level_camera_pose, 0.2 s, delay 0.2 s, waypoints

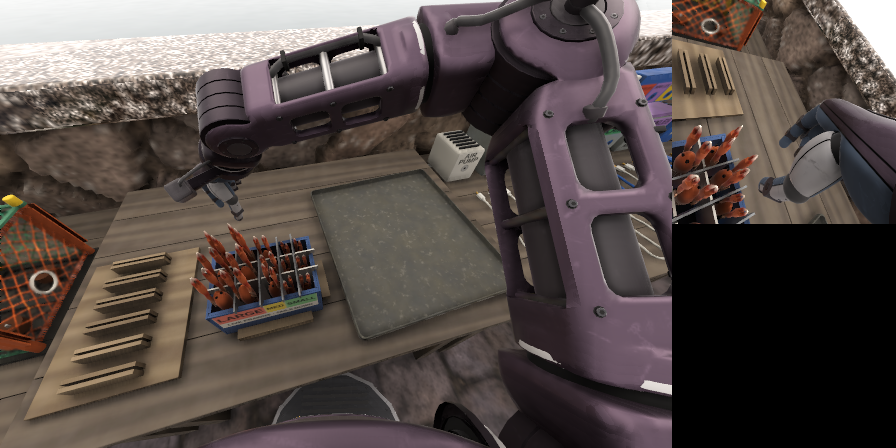R -185 277 268, -1 100 -1, -80 0 60, 23, tips 13 14 105, 13 64 106, 6 36 62, -8 34 55, -18 33 50. Base. Head -1 50. Camera 516, 0 77 64, 100 0 0
R454569317499600499420500560023t500500500i500500500m500500500r500500500l500500500 B500500500 E500500

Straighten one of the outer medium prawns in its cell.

R456571320498598481406504534011t500507499i500492499r500500499l501500499
